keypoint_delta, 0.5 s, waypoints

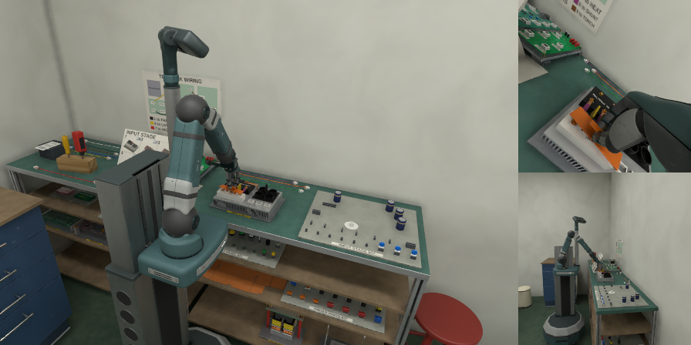R -97 754 1333, -6 100 0, 37 2 93, 5, tips 17 36 124, 20 58 125, 3 54 124. Base. Camera 867, 2 45 89, 100 -4 0

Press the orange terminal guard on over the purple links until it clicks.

R500500499502501506498500497t503537481i499479490m502484490 B500500501
